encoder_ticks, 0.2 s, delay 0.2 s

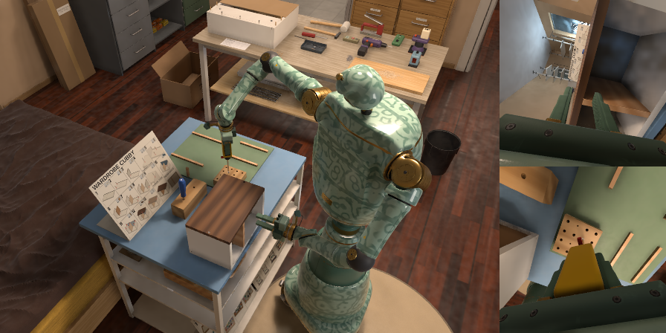R joints 15 97 -50 101 107 -60 -136, 281 -554 203, 0 1 -100, -37 -93 -1, 42. L joints 46 14 -109 84 -72 -49 -122, 372 -128 183, 53 -85 0, -1 0 -100, 34. Torso joints 452. Base. Camera 1001 823 1562, -38 -62 -69, -85 52 0
2220,3154,1477,3197,3266,1362,505,42,2574,2212,806,3002,1231,1493,660,34,452,0,0,2048

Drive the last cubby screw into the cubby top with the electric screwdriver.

2219,3150,1477,3194,3262,1361,507,32,2574,2211,806,3001,1231,1494,659,34,452,0,0,2048
